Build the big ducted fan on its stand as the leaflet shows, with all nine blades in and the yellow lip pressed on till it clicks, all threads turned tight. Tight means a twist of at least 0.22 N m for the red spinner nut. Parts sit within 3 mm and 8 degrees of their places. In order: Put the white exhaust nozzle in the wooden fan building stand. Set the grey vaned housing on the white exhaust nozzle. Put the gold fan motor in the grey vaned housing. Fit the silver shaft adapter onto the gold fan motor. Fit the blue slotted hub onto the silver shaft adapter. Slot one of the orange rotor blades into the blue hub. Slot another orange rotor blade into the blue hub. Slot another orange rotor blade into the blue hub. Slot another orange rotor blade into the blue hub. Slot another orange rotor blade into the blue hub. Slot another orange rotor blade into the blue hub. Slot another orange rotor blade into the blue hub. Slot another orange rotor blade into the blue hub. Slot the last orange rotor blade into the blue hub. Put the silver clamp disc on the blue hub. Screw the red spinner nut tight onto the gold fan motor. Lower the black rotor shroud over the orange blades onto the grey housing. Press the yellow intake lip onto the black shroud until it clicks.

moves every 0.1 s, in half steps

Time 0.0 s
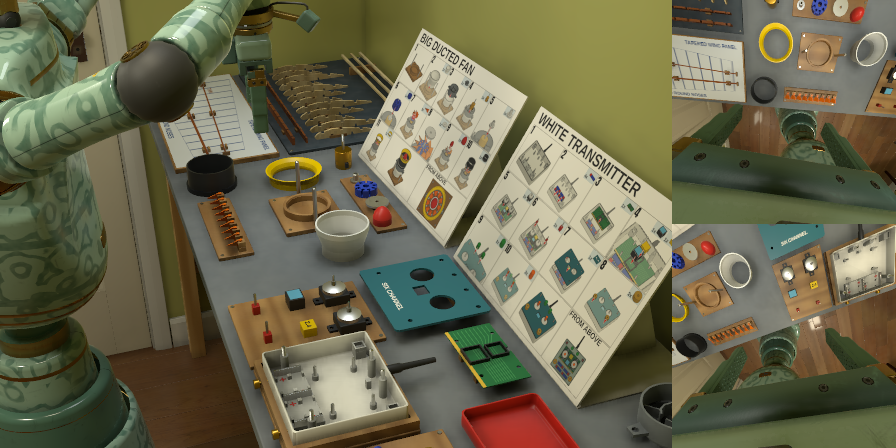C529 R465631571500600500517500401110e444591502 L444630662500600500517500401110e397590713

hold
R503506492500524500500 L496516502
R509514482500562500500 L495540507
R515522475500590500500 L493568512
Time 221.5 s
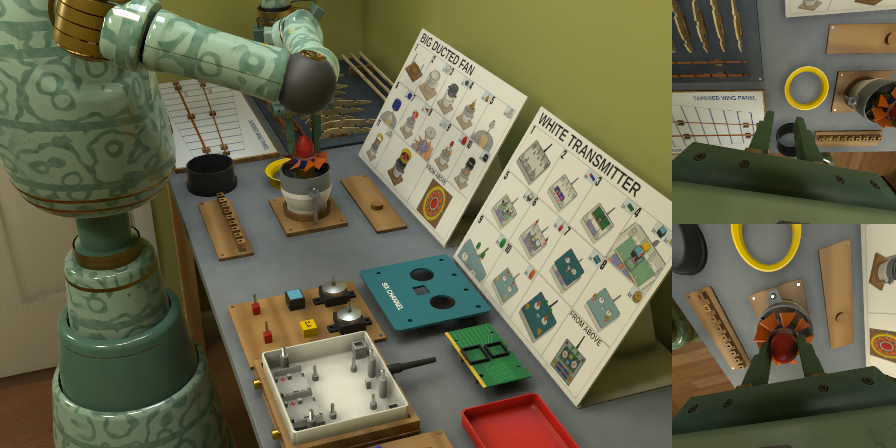C529 R478679642500600500597500524035e484618570 L465667694500600500506500400029e423597751

hold
hold
R497502499499498503510
R497502499499498503508
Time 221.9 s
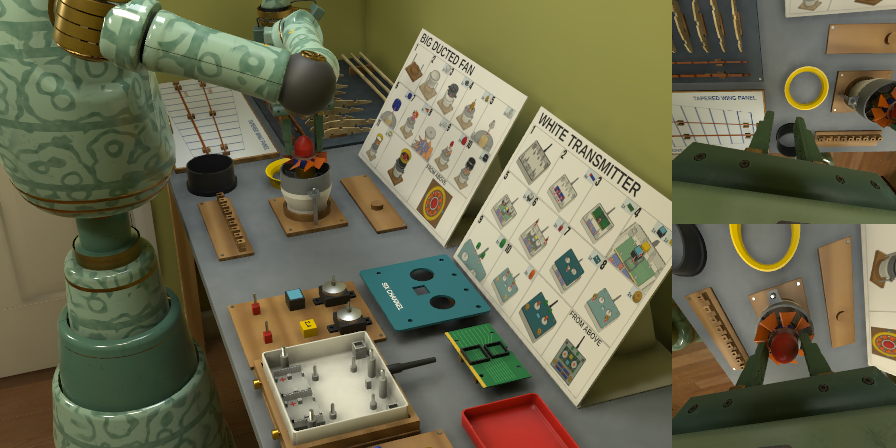C529 R477679642499600499597501523044e484619570 L465667694500600500506500400029e423597751

hold
R500500500
R500500500500490500500
R500498500500450500500
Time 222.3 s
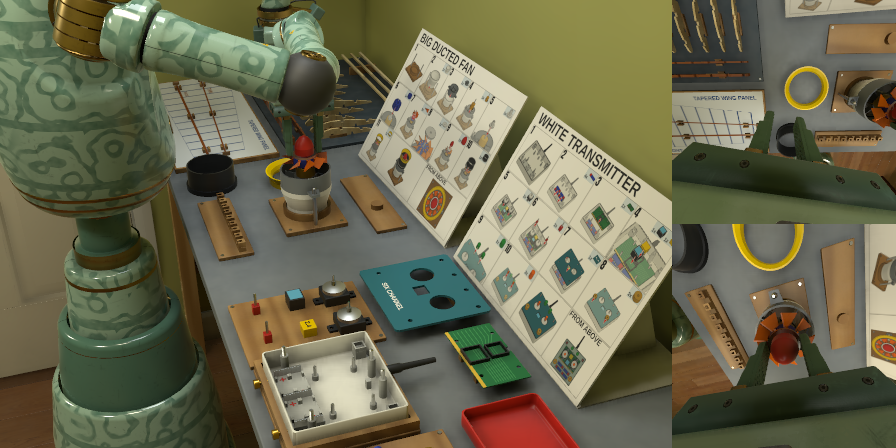C529 R477679642499600499595501530043e484619570 L465667694500600500506500400029e423597751

R500498500500408500500
R498498501501390502500
R498498501501386502500
R500498500501386502500
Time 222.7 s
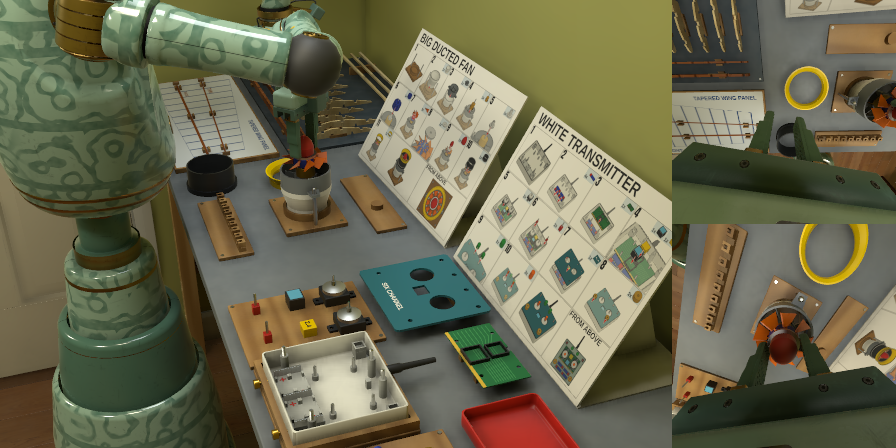C529 R477679642500600499544501590043e486612571 L465667694500600500506500400029e423597751

R499500498501386502500
R500500500501386502500
R500498500501388502500
R500498500501388502500
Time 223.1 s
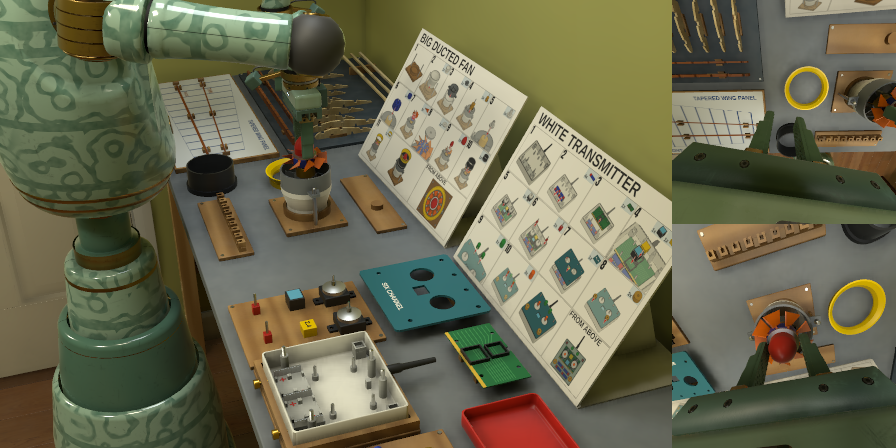C529 R477679642499600499463500593043e487605573 L465667694500600500506500400029e423597751

R499498498501388502500
R499498498501386502500
R500498500500388500500
R500498500500386500500
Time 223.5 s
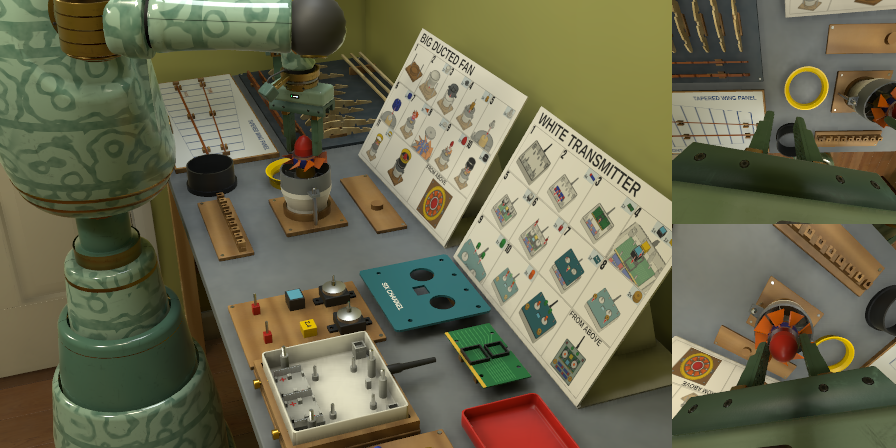C529 R477679642500600499406500534043e488599575 L465667694500600500506500400029e423597751

R498498501501386502500
R500500500501386502500
R500500500501386502500
R499498498501386502500
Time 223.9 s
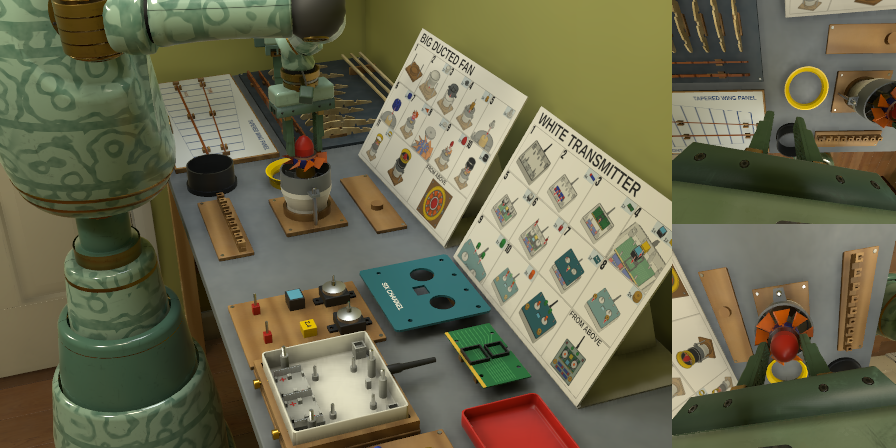C529 R477679642499600500412499452043e488593577 L465667694500600500506500400029e423597751

R499498498501388502500
R500498500500388500500
R500498500500386500500
R498498501498386501500
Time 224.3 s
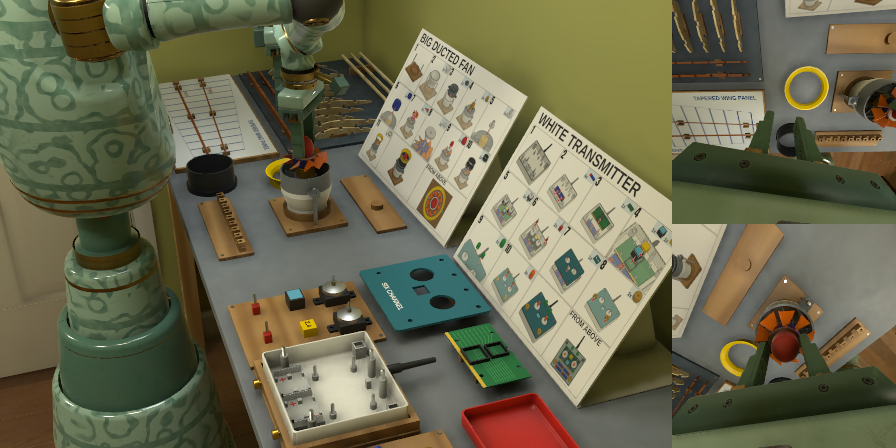C529 R477679642500600500477500403043e487588580 L465667694500600500506500400029e423597751

R498500501499386503500
R500500500501388502500
R500498500501386502500
R499498498500386500500
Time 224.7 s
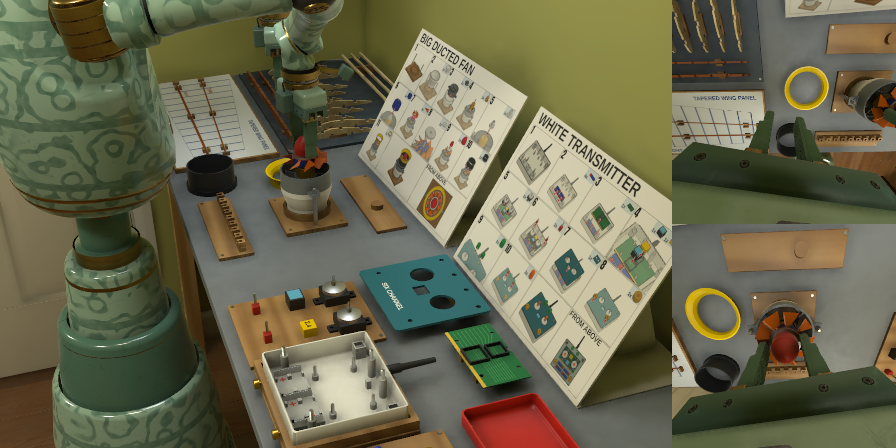C529 R477679642499600500557500418043e487584582 L465667694500600500506500400029e423597751

R500498500500398500500
R500500500500438500500
R500500500500478500500
hold
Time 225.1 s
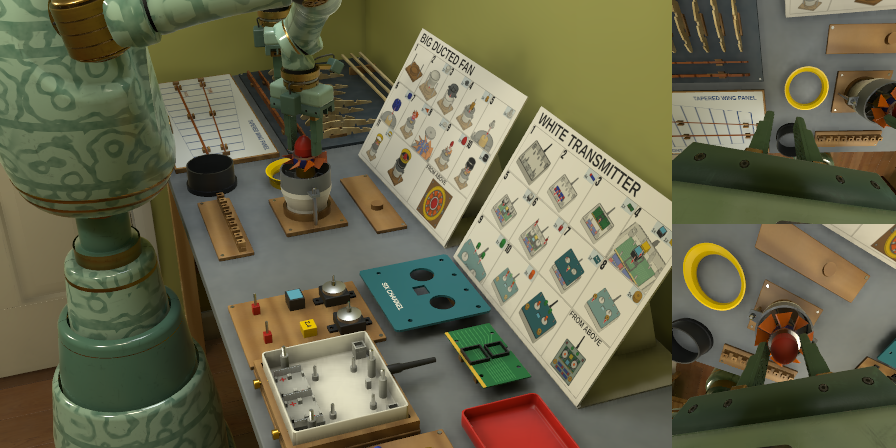C529 R478679642500600500584500445043e486582584 L465667694500600500506500400029e423597751

hold
R497498499500548500487
R497500499500594500500
R498500501499614498500
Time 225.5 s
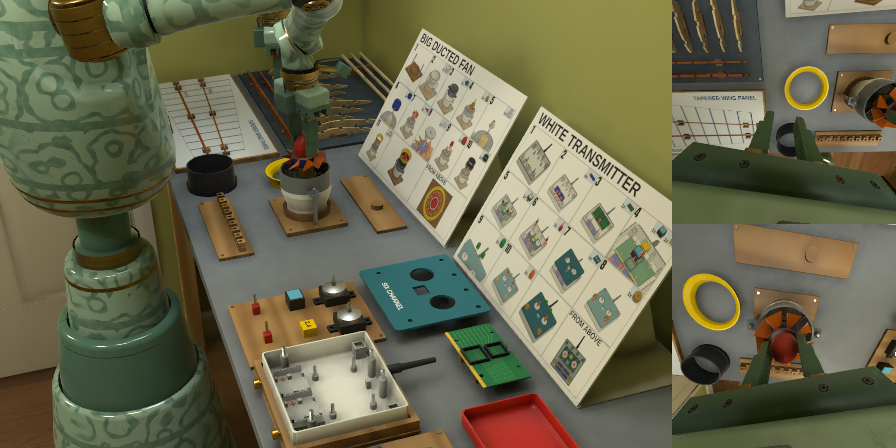C529 R477679642499600500553500415035e487583583 L465667694500600500506500400029e423597751

R500500500499616498500
R500500500500616500494
R499500498500614500500
R497502499502612499500
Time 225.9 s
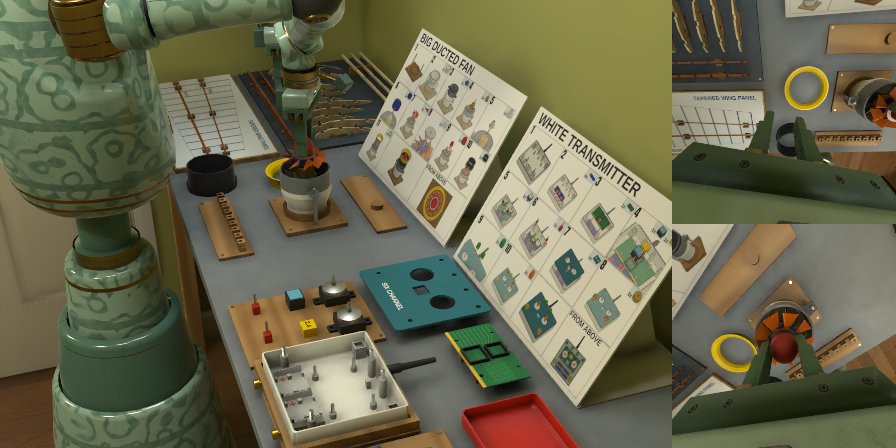C529 R478679642499600499471499404034e487587580 L465667694500600500506500400029e423597751

R498502501501614497500
R498502501500614500500
R498502501500614500500
R498502501502612499500
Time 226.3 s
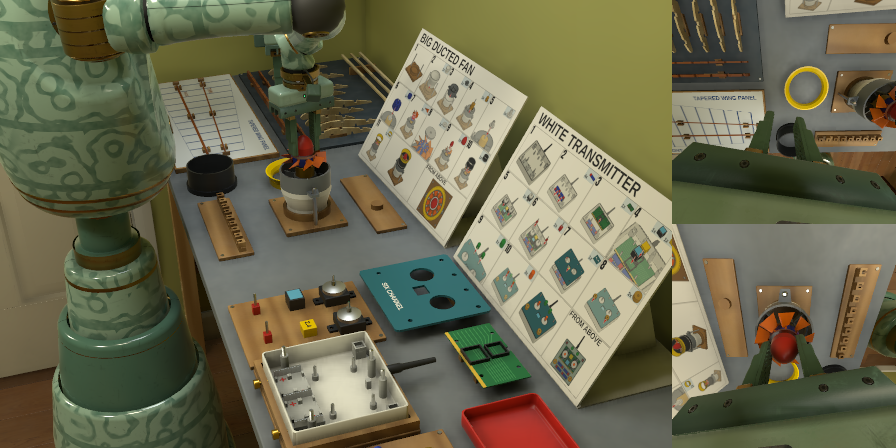C529 R477679642500600499410499457034e488592578 L465667694500600500506500400029e423597751

R498502501502612499500
R500502500500614500500
R501502502499614498500
R501502502499614498500
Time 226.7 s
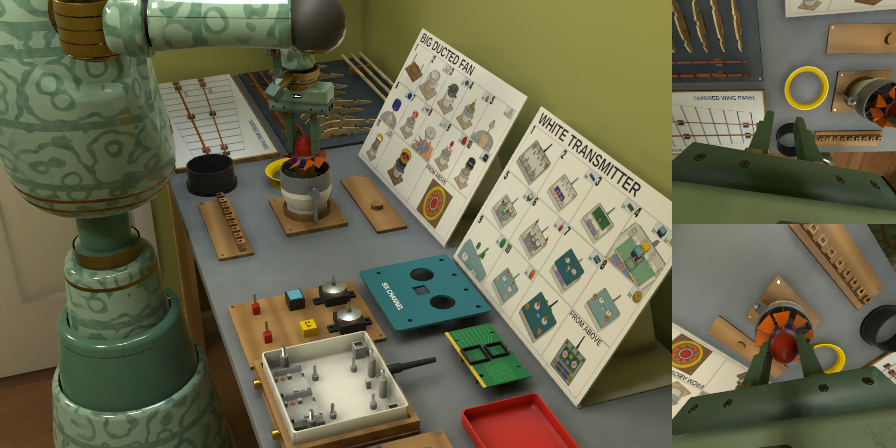C529 R477679642499600499408500538034e488597575 L464667694500600500506500400029e423597751

R500502500501614497500
R500502500501614497500
R500502500499614498500
R500502500500616500500
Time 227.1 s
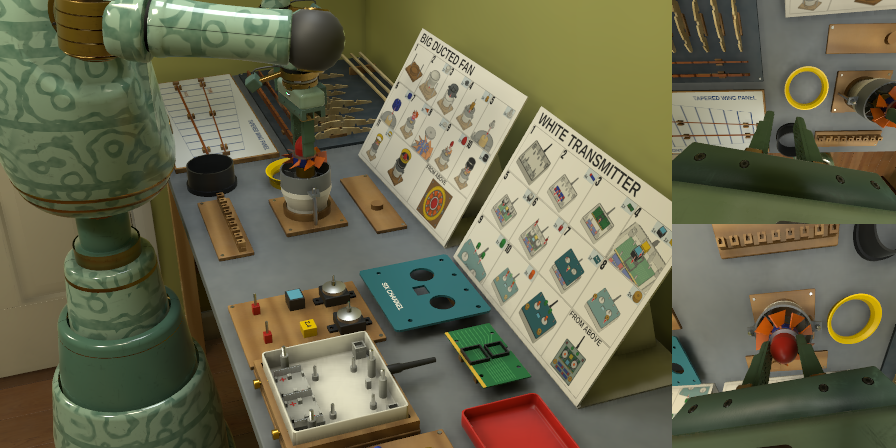C529 R477679642499600499467501595034e487603573 L464667694500600500506500400029e423597751

R500502500501614497500
R500502500499614498500
R500502500499614498500
R500502500500612500500
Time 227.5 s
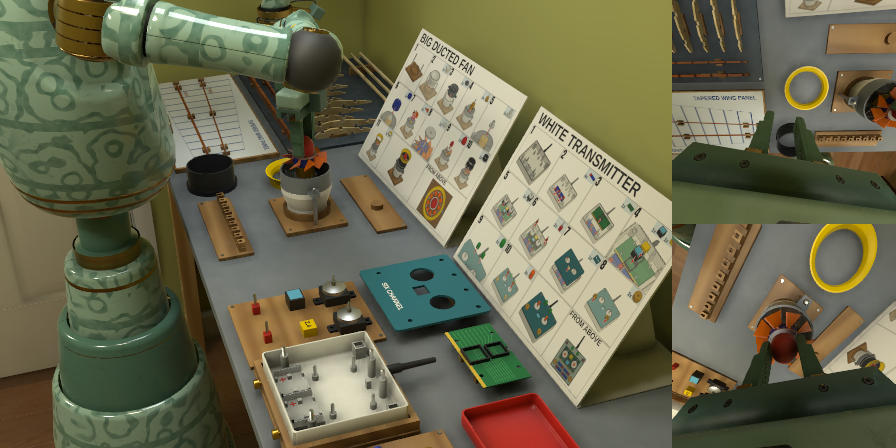C529 R477679642500600499548501587034e486610571 L464667694500600500506500400029e423597751

R500502500500614500500
R500502500499614498500
R497502499499606498500
R497502499500568500500
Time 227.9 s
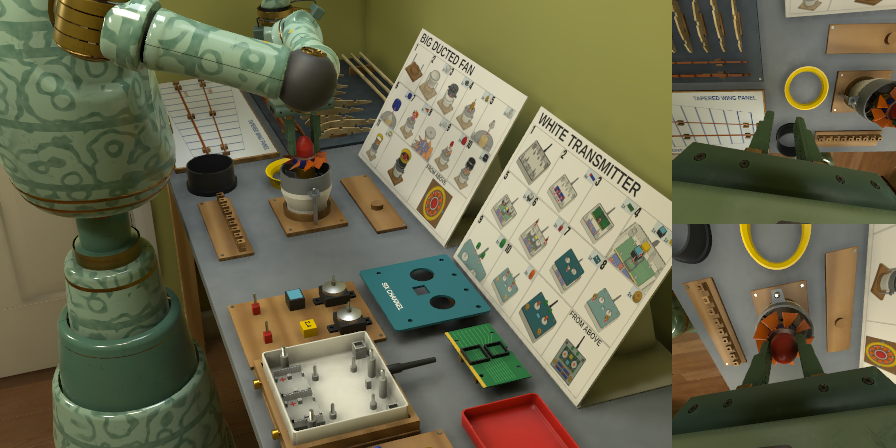C529 R477679642500600499596501528034e484617570 L464667694500600500506500400029e423597751

hold
R500502500
hold
R500502500500500500510
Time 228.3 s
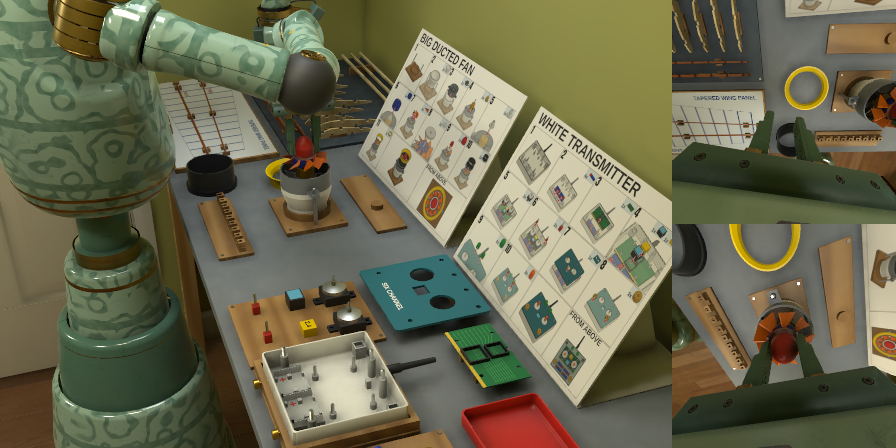C529 R477679642499600499597501523037e484619570 L464667694500600500506500400029e423597751

R500502500500500500509
R498502501500490500500
R497500499500452500500
R497498499501412502500
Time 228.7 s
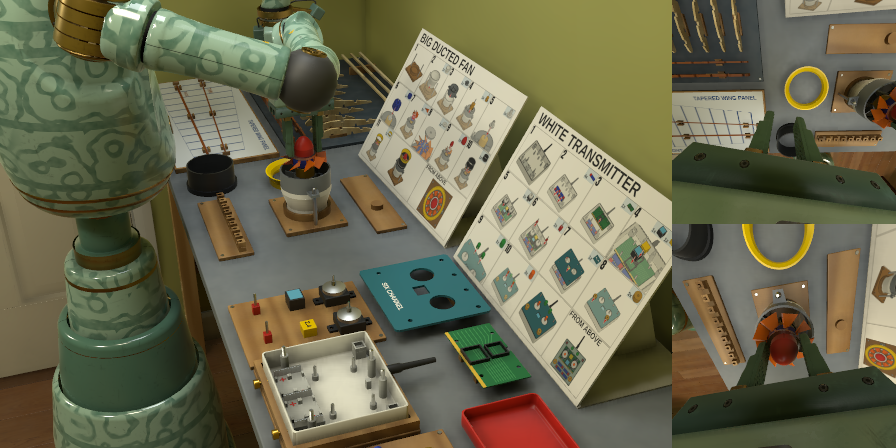C529 R477680642500600499589501545043e484618570 L464667694500600500506500400029e423597751

R500498500501390502500
R500498500501386502500
R500498500501386502500
R500498500501386502500
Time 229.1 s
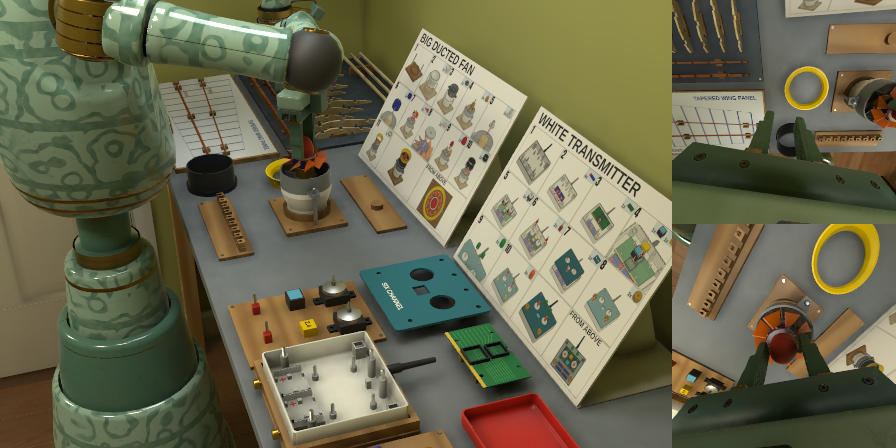C529 R477680642499600499526501596043e486610571 L465667694500600500506500400029e423597751

R500498500501386502500
R500498500501388502500
R500498500501388502500
R499500498501388502500
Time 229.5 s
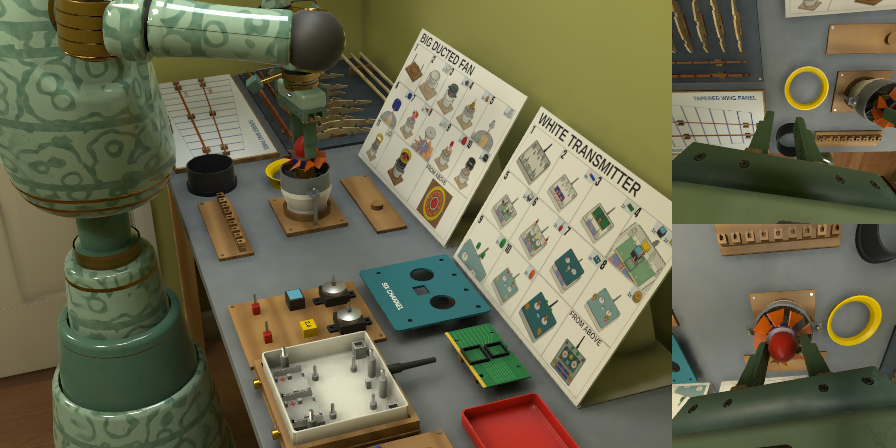C529 R478679642499600499446500584043e487604573 L465667694500600500506500400029e423597751

R499500498501388502500
R498498501501386502500
R498498501501388502500
R500498500500386500500
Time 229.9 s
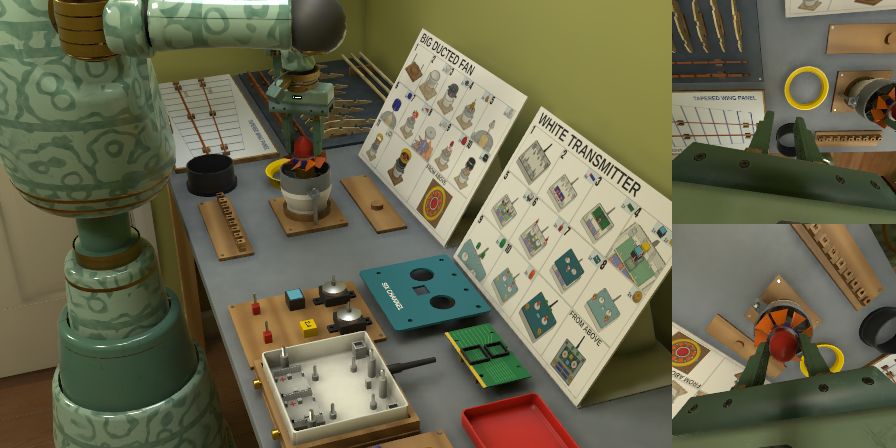C529 R477680642499600499401499516043e488597575 L465667694500600500506500400029e423597751

R500498500500386500500
R499498498501386502500
R499500498501386502500
R500498500501388502500
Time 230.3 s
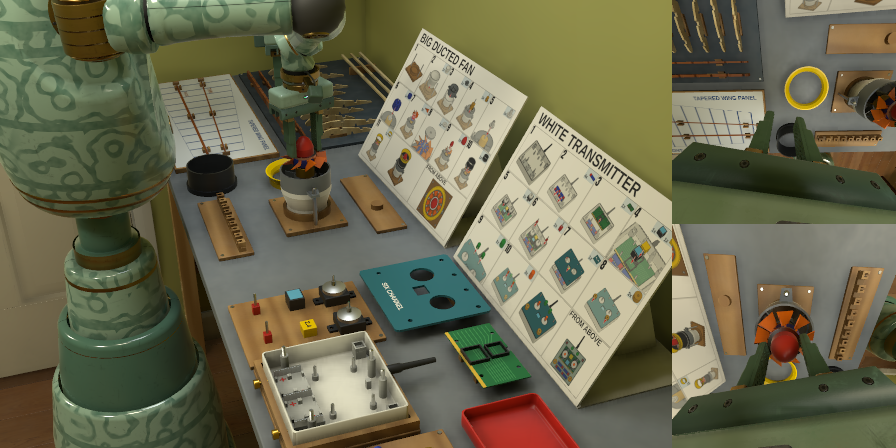C529 R477680642500600500422499437043e488592578 L465667694500600500506500400029e423597751

R500498500499388503500
R500498500500386500500
R498500501500386500500
R497500499499386503500
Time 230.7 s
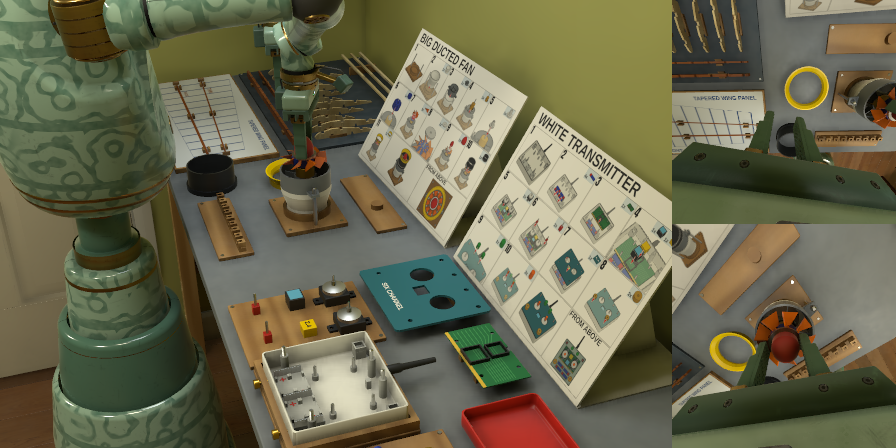C529 R477680642500600499495499400043e487587581 L465667694500600500506500400029e423597751

R500498500501386502500
R500498500501386502500
R500498500500388500500
R500500500500394500500
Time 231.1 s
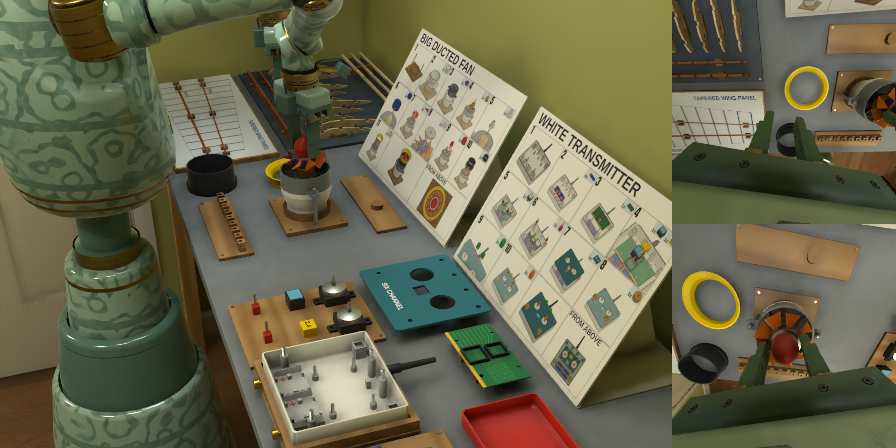C529 R477679642500600500571500429043e487583583 L465667694500600500506500400029e423597751

R499500498500434500500
R500498500500476500500
hold
hold
